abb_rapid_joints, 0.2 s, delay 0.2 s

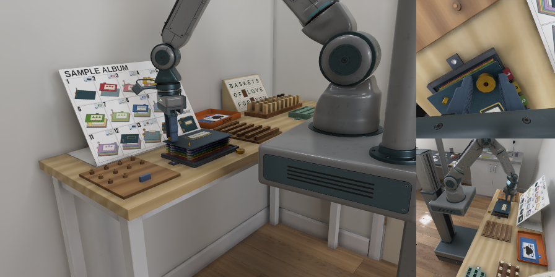R joints -6 36 14 114 -15 32 -30, 503 134 68, 0 0 -100, 87 -50 0, 35. Torso joints 510. Base. Camera -169 797 338, 60 -74 -29, -78 -62 -4
MoveAbsJ [-5.9,35.6,13.7,113.7,-15.1,32.4,-30.2], vmax, fine, tool0;
g_MoveTo 35.1;
Set_torso [510.0];
Set_base [0.0,0.0,0.0];

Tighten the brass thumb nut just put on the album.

MoveAbsJ [4.9,38.1,27.6,113.6,-30.8,35.5,-74.0], vmax, fine, tool0;
